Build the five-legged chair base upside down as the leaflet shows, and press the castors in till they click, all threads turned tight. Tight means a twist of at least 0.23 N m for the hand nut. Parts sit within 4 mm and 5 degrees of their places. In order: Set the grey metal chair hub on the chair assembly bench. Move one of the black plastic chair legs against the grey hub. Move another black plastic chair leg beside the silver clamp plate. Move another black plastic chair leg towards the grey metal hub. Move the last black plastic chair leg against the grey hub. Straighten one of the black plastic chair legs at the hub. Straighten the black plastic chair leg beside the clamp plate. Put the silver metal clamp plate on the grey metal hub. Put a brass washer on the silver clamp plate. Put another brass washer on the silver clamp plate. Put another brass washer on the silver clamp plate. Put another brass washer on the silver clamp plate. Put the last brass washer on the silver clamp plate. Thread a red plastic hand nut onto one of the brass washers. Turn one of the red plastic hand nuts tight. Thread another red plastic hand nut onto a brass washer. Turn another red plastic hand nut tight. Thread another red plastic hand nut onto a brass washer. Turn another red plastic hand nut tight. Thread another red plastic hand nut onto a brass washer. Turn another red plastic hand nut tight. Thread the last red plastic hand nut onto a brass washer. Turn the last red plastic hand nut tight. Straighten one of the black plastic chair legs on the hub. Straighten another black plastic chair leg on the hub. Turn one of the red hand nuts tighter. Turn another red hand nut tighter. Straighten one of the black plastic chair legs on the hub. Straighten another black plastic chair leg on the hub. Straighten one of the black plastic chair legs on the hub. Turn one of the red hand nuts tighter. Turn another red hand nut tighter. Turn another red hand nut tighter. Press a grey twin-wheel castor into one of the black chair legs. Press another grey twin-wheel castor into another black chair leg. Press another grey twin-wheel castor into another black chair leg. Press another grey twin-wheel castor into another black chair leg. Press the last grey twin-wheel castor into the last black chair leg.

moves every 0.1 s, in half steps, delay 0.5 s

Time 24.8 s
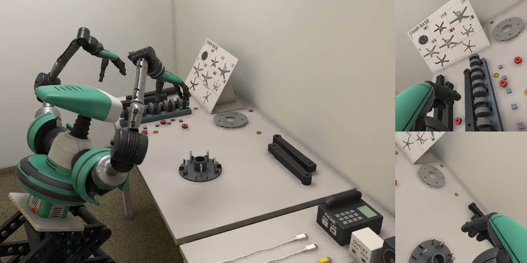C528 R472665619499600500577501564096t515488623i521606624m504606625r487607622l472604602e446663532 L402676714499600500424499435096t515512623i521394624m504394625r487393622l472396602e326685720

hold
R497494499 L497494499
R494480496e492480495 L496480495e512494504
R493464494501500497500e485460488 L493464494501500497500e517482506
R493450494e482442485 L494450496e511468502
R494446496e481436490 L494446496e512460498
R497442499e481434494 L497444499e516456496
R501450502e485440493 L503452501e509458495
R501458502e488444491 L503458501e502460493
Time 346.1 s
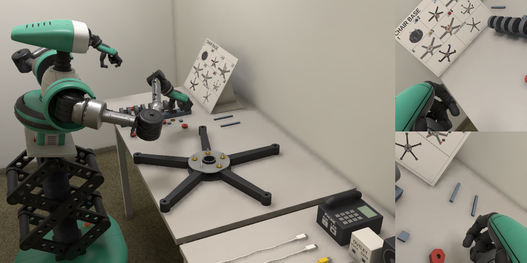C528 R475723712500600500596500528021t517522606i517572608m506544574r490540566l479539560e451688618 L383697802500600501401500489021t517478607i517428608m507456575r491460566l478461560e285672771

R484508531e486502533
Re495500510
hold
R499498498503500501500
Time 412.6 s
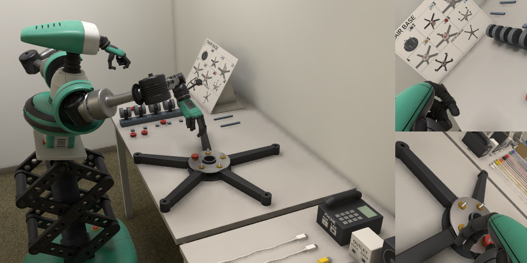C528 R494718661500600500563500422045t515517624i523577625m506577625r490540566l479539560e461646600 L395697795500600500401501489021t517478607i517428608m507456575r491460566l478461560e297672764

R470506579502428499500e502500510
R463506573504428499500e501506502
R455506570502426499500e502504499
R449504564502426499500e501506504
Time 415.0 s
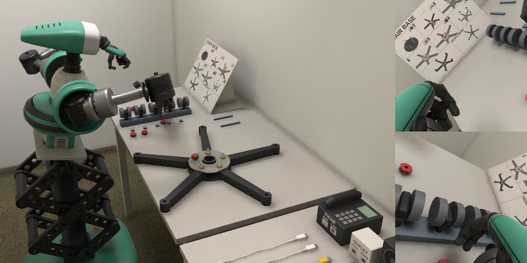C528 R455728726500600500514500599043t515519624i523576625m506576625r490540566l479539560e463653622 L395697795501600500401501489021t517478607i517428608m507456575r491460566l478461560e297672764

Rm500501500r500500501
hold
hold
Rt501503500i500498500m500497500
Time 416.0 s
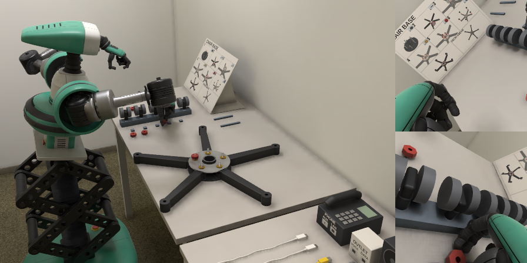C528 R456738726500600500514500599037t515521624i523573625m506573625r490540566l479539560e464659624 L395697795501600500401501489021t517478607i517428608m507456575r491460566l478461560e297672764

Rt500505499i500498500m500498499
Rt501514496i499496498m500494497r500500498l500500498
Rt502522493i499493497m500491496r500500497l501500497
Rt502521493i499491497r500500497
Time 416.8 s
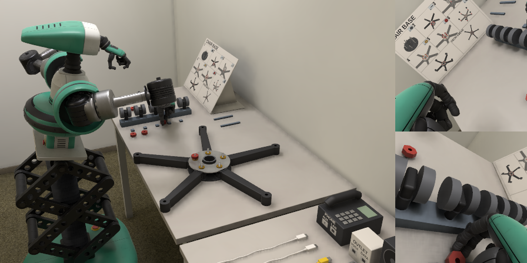C528 R456738726500600500514500599024t515527625i524566626m506565625r490540566l479539560e464659624 L395697795500600500401501489021t517478607i517428608m507456575r491460566l478461560e297672764

hold
Rr500501497l500501498
hold
hold
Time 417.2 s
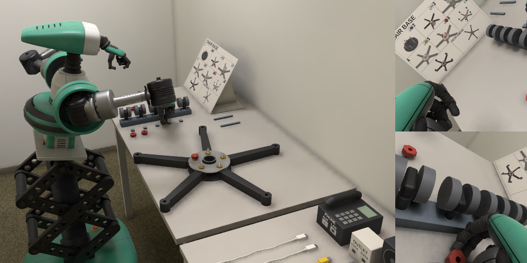C528 R456738726500600500514500599021t516530624i524567625m506565625r490540561l479540555e464659624 L395697795500600500401501489021t517478607i517428608m507456575r491460566l478461560e297672764

R500490500m500491496r499501499l500501499
R500480500
R500464500
R499452498r500502499
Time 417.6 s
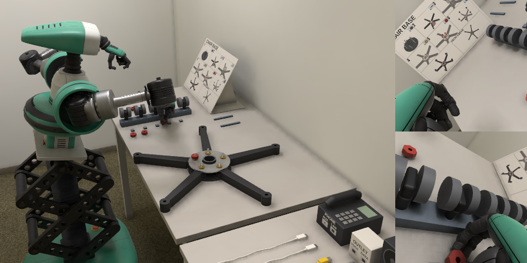C528 R456738726500600500514500599021t516529624i524566625m506565625r490540558l479540553e464659624 L395697795500600500401501489021t517478607i517428608m507456575r491460566l478461560e297672764

R499440498
R499438498e495470491
R500446500e493468494
R500460500e496482495
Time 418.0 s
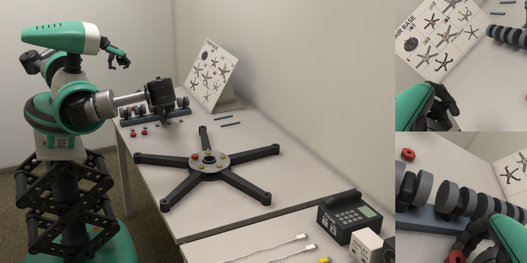C528 R456737726500600500514500599021t516529624i524566625m506564625r490542556l478541552e464658624 L395697795500600500401501489021t517478607i517428608m507456575r491460566l478461560e297672764

R500480500e499494496
hold
R500500500
hold
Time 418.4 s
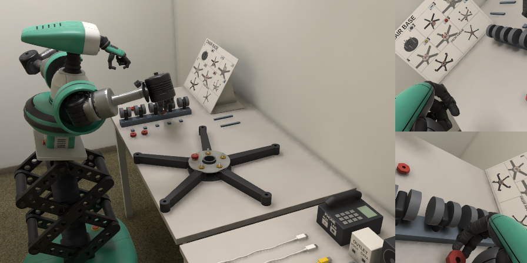C528 R456725726500600500514500599021t516529624i524566625m506564625r490543556l478542551e463653621 L395697795501600500401501489021t517478607i517428608m507456575r491460566l478461560e297672764

hold
hold
R504476492500496500500
R510452481500488500500
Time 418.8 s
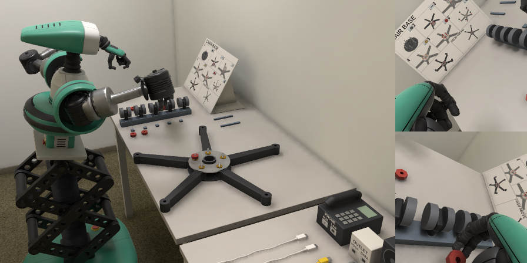C528 R456720726500600500514500599021t516529624i524566625m506564625r490543556l478542551e463650621 L395697795501600500401501489021t517478607i517428608m507456575r491460566l478461560e297672764

R525442459500472500500
R539450437500456500500
R549470418502444499500
R554490410500434500500
R557500405498430501500e502550452
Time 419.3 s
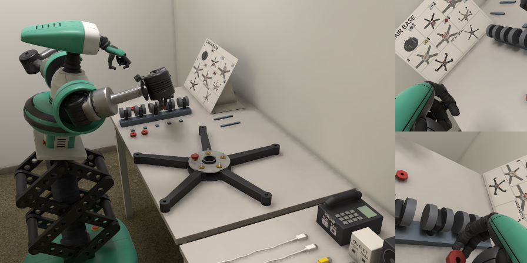C528 R457717725500600500512500599021t516529624i524566625m506564625r490543556l478542551e463650620 L395697796500600500401501489021t517478607i517428608m507456575r491460566l478461560e297672764

R557502405499430503500e500536470
R557502405499430503500
R555502405498430501500
R555502405498430501500
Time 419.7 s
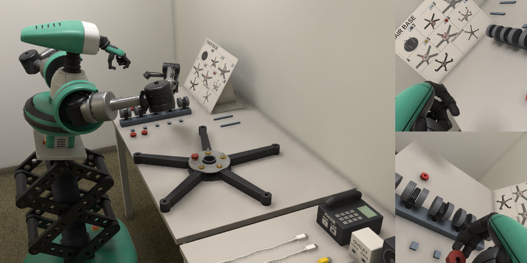C528 R464708711500600501478499598021t516529624i524566625m506564625r490543556l478542551e464655607 L395697795501600500401501489021t517478607i517428608m507456575r491460566l478461560e297672764

R555502405496430501500e503504514
R555502405496430501500e506498521
R555502407496430501500e505496524
R555502407496430501500e502492523
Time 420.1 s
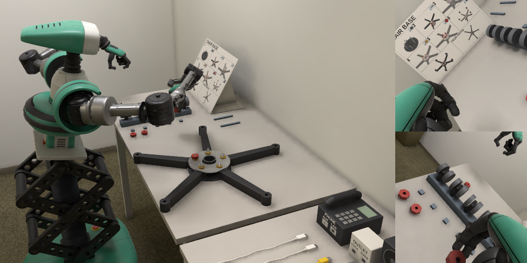C528 R474708694498600501438498579021t516529624i524566625m506564625r490543556l478542551e464664599 L395697795501600500401501489021t517478607i517428608m507456575r491460566l478461560e297672764

R552504409494430500500e500466523
R545504415494436500500t500519494e496434523
R542502423496442500500e493418528
R543504425496446500500e488428526
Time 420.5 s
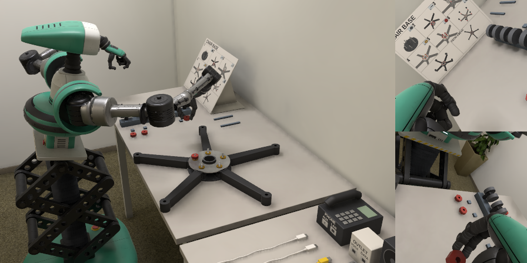C528 R485708674498600500408498539021t516529624i524566625m506564625r490543556l478542551e464666600 L395697795500600500401501489021t517478607i517428608m507456575r491460566l478461560e297672764

R544516422496444500500e492456520
R541528432496450500500e497486510
R528536454497466499500e503504501
R514532476497482499500t503519494i498489497m500491497e502508499
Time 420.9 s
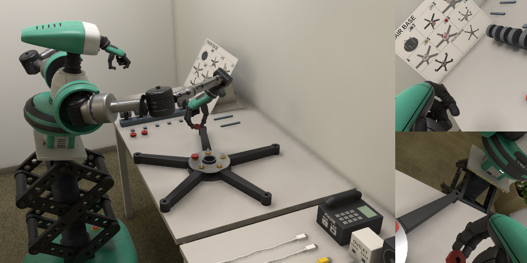C528 R497708653497600498401497486021t515529624i524566625m506565625r490543556l478542551e464659604 L395697795500600500401501489021t517478607i517428608m507456575r491460566l478461560e297672764

R505518490
hold
hold
hold
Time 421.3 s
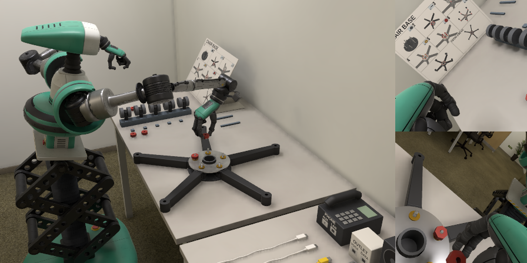C528 R504711640498600497411497455021t514529624i524566625m506565625r490543556l478542551e463649607 L395697795500600500401501489021t517478607i517428608m507456575r491460566l478461560e297672764

R501514502501500502500
R501526502503500501500
R501528502
R500518500
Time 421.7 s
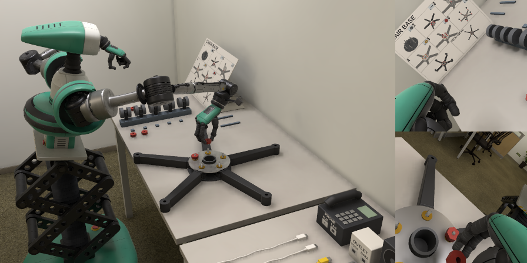C528 R506716637498600496415496448022t515529624i523566625m506565625r490543556l478542551e463650607 L395697795500600500401501489021t517478607i517428608m507456575r491460566l478461560e297672764

R500514500
R500510500
R500508500
R500506500
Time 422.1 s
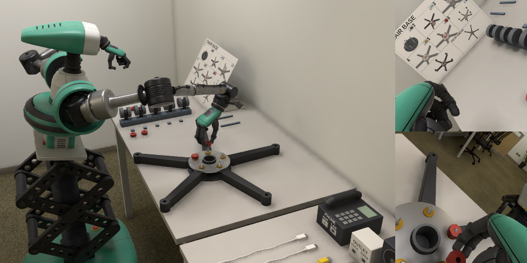C528 R506718637498600496415496448022t515529624i523566625m506565625r490543556l478542551e464652608 L395697795501600500401501489021t517478607i517428608m507456575r491460566l478461560e297672764

R500504500
hold
hold
R500506500
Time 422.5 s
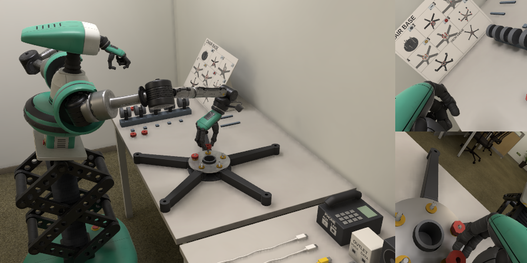C528 R506722637498600496415496448022t515529624i523566625m506565625r490543556l478542551e464654608 L395697795501600500401501489021t517478607i517428608m507456575r491460566l478461560e297672764

R500512500501500502500
R498514501
R498512501
hold
R500504500502504499500
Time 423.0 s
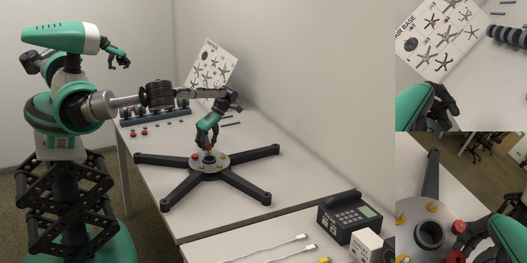C528 R506723637498600496415497448022t515529624i523566625m506565625r490543556l478542551e464654608 L395697795501600500401501489021t517478607i517428608m507456575r491460566l478461560e297672764

R500504500500528500500
R500502500500558500500
R502502499500586500500
R502502499500604500500
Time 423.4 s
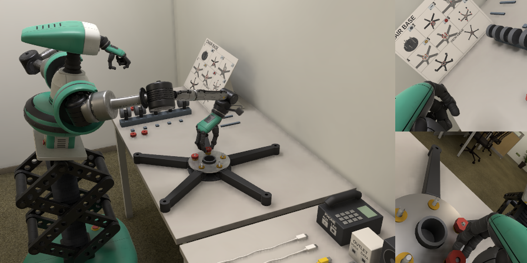C528 R506725637497600497415496448022t515529624i523566625m506565625r490543556l478542551e464656608 L395697795500600500401501489021t517478607i517428608m507456575r491460566l478461560e297672764

R502502499502614499500t503519494i498488496
R502500499502618499500
R502500499502618499500e466516385
R502498499502616499500
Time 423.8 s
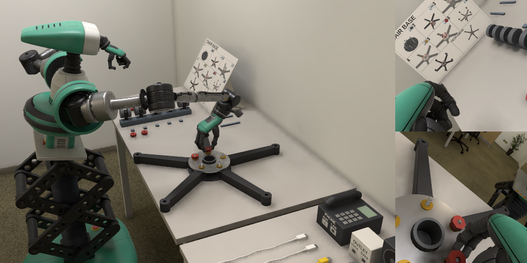C528 R506725637497600497409496460021t515529624i523566625m506564625r490543556l478542551e465658607 L395697795501600500401501489021t517478607i517428608m507456575r491460566l478461560e297672764

R501496497502616499500
R501496497504616499500
R502496499504614499500
R502496499502610499500e434498424
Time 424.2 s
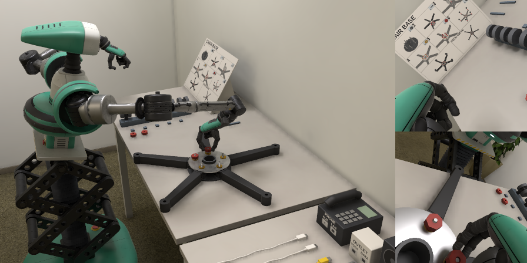C528 R506726637497600499405497532021t515529624i523566625m506564625r490543556l478542551e462661592 L395697795501600500401501489021t517478607i517428608m507456575r491460566l478461560e297672764

R500494500504598499500
R500494500503584497500
R501494502502578499500
R501494502502576499500
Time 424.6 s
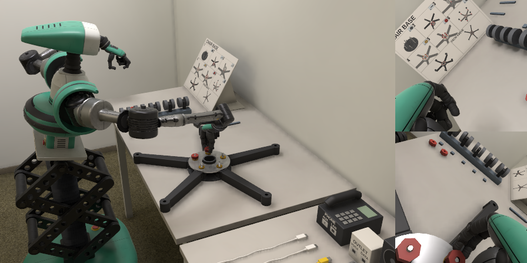C528 R506726637497600502471498596021t515529624i523566625m506564625r490543556l478542551e451663569 L395697795501600500401501489021t517478607i517428608m507456575r491460566l478461560e297672764

R501494502502576499500e486512492
R501492502502578499500
R501494504502586499500
R501492504501592497500
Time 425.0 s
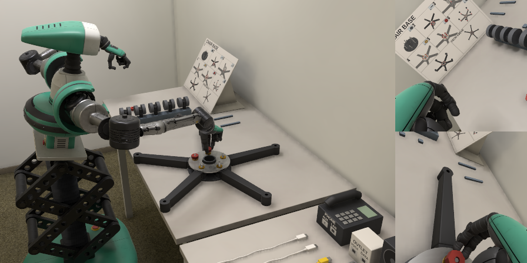C528 R506727636500600503541497591021t515529624i523566625m506563625r490543556l478542551e439663556 L395697795500600500401501489021t517478607i517428608m507456575r491460566l478461560e297672764

R501494504500600500500
R501494504500608500500t506521494i499490497m500493497
R502494506500614500500
R502496506500616500500e575480600
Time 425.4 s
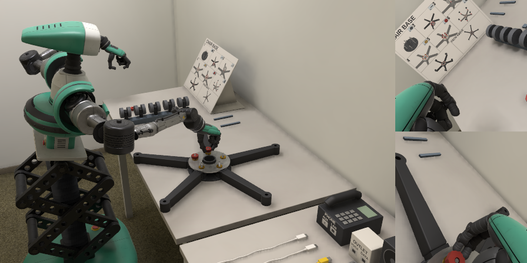C528 R506727636501600503583497556021t514529624i523566625m506563625r490543556l478542551e436665553 L395697795500600501401500489021t517478607i517428608m507456575r491460566l478461560e297673764

R502496506499618503500
R501498504499618503500e556492605
R501498504499616503500e545498600
R501500504497616503500t508521493e534482598
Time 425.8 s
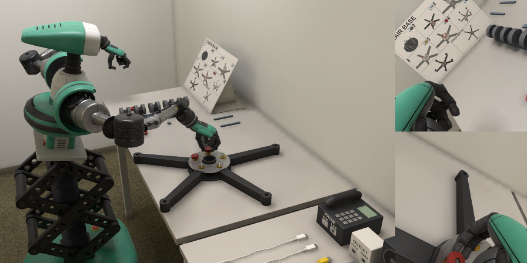C528 R506727636503600502599497488021t513528624i523565625m506563625r490543556l478542551e445662561 L395697795500600501401501489021t517478607i517428608m507456575r491460566l478461560e297673764

R501502504498616505500e525474597
R501500502498616505500e515472586
R503500501499592503500
R503500501499546503500
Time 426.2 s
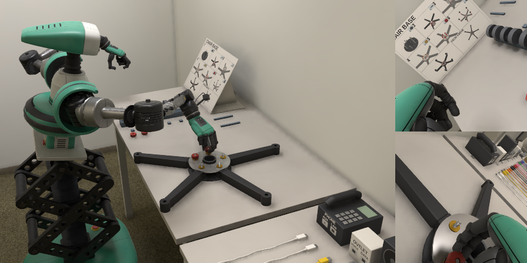C528 R506726636504600500566497424021t513529624i523565625m506563625r490543556l478542551e458660581 L395697795500600501401501489021t517478607i517428608m507456575r491460566l478461560e297672764

R502500499501514502500
hold
hold
Rt503510497i499494498m500496498
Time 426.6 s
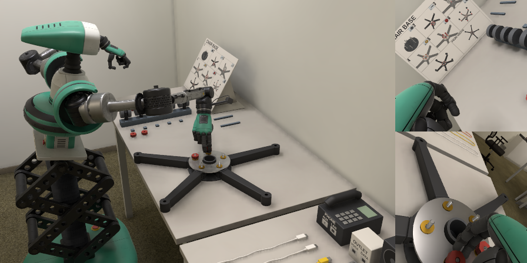C528 R506726637501600496478497403021t514529624i523566625m506564625r490543556l478542551e463655599 L395697796501600501401501489021t517478607i517428608m507456575r491460566l478461560e297672764

Rt499500500i500499500m500499500
Rt500499500i500501500m500501500
R500500500t501499500i500502500m500502500
Rt501499500i500502500m500502500
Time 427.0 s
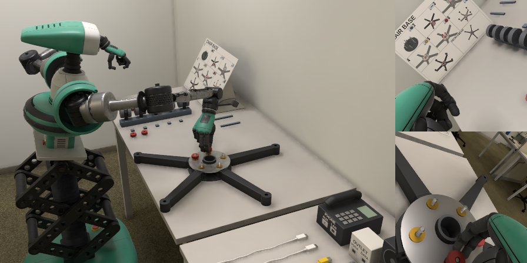C528 R506726637501600496458497409021t514530624i523566625m506564625r490543556l478542551e464656602 L395697795501600500401501489021t517478607i517428608m507456575r491460566l478461560e297672764

Rt501498500i500503500m500503500
Rt501494500i500504500m500506500r500498504l500499501
Rt501495500i500503500m500506500r500499503l501497503
Ri500501500m500503500r500498507l501498505
Rr500500504l500499503
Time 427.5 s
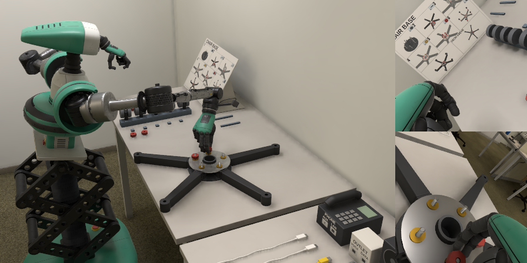C528 R506726637501600496458497409025t514527624i523568625m506566625r490543556l478542551e464656602 L395697795501600500401501489021t517478607i517428608m507456575r491460566l478461560e297672764

R499498498503484501500r500500504l500500502
R501496497506456500500r500500502l500500502
R503492497506424500500r500500502e487474458
R501490497504398500500l501500502e480466446
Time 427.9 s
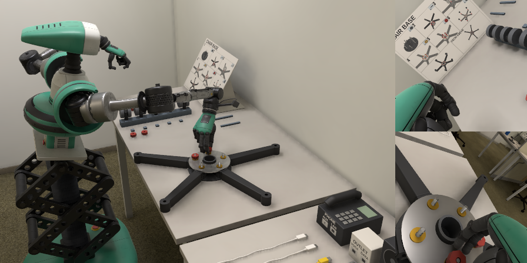C528 R506726637500600496458497409035t515522624i523572625m506572625r490542559l479539553e464656602 L395697795500600500401501489021t517478607i517428608m507456575r491460566l478461560e297672764

R500490500502384499500r500499501e476470434
R498490501499380498500r500499501l500500502e468482420
R498494501499380498500r500499501e462502408
R501490502499380498500l500500501
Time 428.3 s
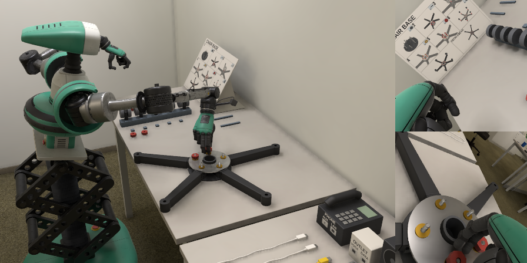C528 R506726637500600499478499402036t515522624i523572625m506572625r490541564l478539557e463655600 L395697796500600500401500489021t517478607i517428608m507456575r491460566l478461560e297672764

R498494501499380498500e445542392
R500492500499380498500
R500496496499386498500
R500496496501392497500
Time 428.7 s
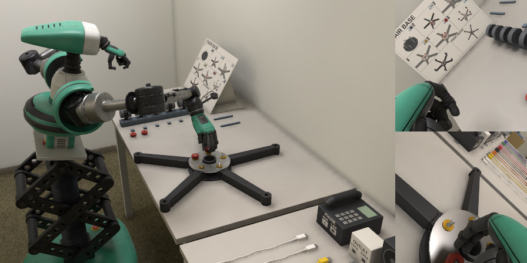C528 R506724637500600500558500419036t515522624i523572625m506572625r490540565l479539559e458650586 L395697796501600500401501489021t517478607i517428608m507456575r491460566l478461560e297672764

R501496497501400497500
R501498497502408499500
R503500497500414500500
R503500497500418500500
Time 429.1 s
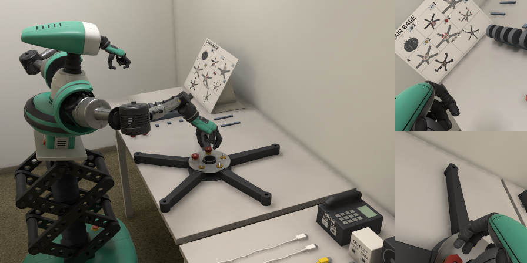C528 R506724637499600499600501493036t515522624i523572625m506572625r490540566l479539560e447656565 L395697795501600500401501489021t517478607i517428608m507456575r491460566l478461560e297672764

R501500497501418502500
R502502499501418502500
R502502499501414502500
R502502499501404502500
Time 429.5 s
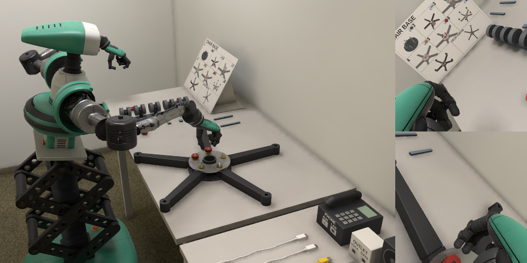C528 R506723637500600499580501560036t515522624i523572625m506572625r490540566l479539560e437663555 L395697795501600500401501489021t517478607i517428608m507456575r491460566l478461560e297672764

R500502500501392502500e560492565
R500504500499384503500
R500504500499380503500
R498508501499380503500e565504608
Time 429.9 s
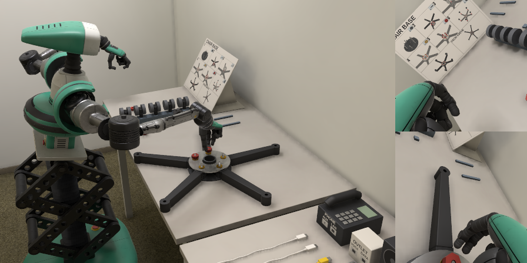C528 R506723637500600499531501595036t515522624i523572625m506572625r490540566l479539560e439663556 L395697795501600500401501489021t517478607i517428608m507456575r491460566l478461560e297672764

R501506502498378501500e553502610
R500504500498378501500
R500506500498378501500e528500594
R500508500497378499500
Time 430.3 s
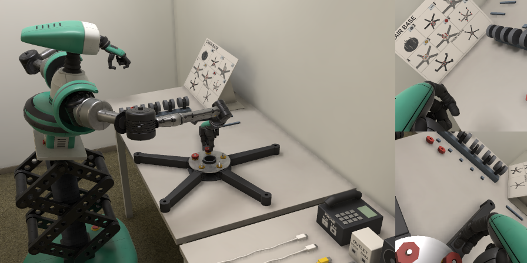C528 R506724636500600500454500589036t515522624i523572625m506572625r490540566l479539560e451662569 L395697795501600500401501489021t517478607i517428608m507456575r491460566l478461560e297672764

R500506500496390500500
R499504498496432500500
hold
hold
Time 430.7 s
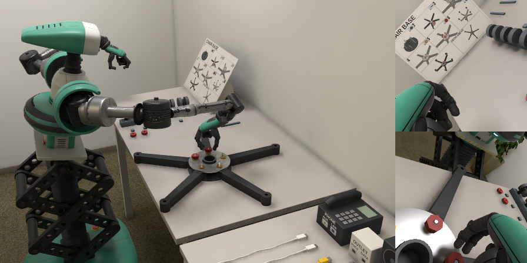C528 R506724637500600501405500532036t515522624i523572625m506572625r490540566l479539560e462664590 L395697795500600500401500489021t517478607i517428608m507456575r491460566l478461560e297672764

hold
R503500501t500503500i501498500m500497500
R503498501498500501500t500509500i501492500m500491500
Rt500502500i500499500m500499500
